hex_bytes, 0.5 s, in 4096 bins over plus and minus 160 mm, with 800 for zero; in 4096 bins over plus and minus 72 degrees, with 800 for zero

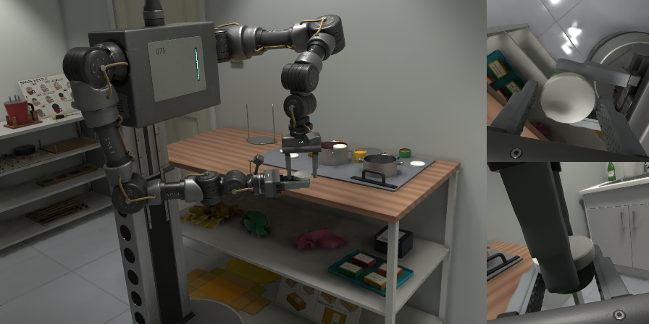R 148 505 1304, 100 -1 -3, -3 0 -100, 44. L 141 483 1304, 0 100 0, -100 0 3, 64. Base. Camera 1438, -2 32 95, 100 7 0

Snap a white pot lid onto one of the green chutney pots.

800800800800800800A5B8017FC7B98008008006B9800800800
